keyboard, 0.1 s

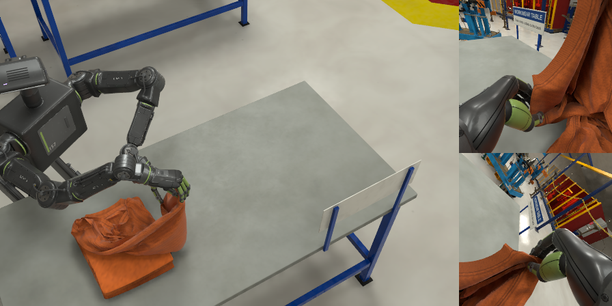R -178 1385 982, 33 93 -16, 93 -29 22, 2, tips 16 38 124, 22 55 126, 4 55 125, -12 48 122, -28 50 109. L -261 1588 1101, 14 75 -65, -99 5 -15, 17, tips 15 -33 124, 21 -64 125, 4 -66 125, -12 -63 122, -28 -65 109. Base. Camera 1721, -1 77 64, 100 1 0

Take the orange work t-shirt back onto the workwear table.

R> x2 L> x1 thumb -1 5 2 index 0 -1 0 ring 0 -2 0 little 0 -2 0
